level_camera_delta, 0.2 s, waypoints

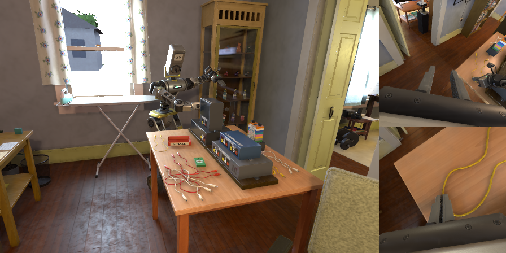R 296 593 1833, 41 91 -2, -4 0 -100, 2. L 324 285 2147, 67 57 -47, -57 0 -82, 34. Base. Camera 1409, 1 31 95, 100 -2 0

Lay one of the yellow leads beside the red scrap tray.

R501492499500500500501 L500500500
